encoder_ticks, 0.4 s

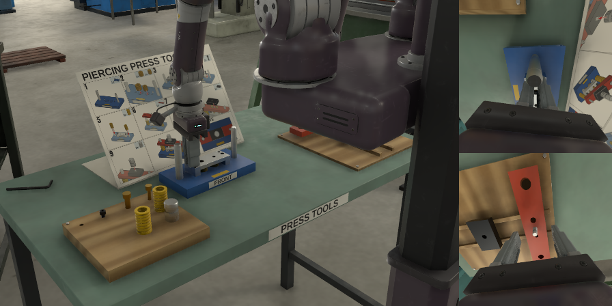R joints 29 64 25 67 1 24 64, 451 -406 42, 0 0 -100, 100 -7 0, 64. L joints -14 59 34 68 2 19 -93, 468 85 35, 0 -1 -100, 97 -26 1, 12. Torso joints 885. Base. Camera -466 813 594, 67 -61 -42, -68 -73 -2
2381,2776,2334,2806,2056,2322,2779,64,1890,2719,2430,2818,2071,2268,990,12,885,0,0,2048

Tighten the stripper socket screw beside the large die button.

2381,2776,2334,2805,2057,2322,2779,64,1890,2720,2428,2816,2068,2272,989,27,885,0,0,2048
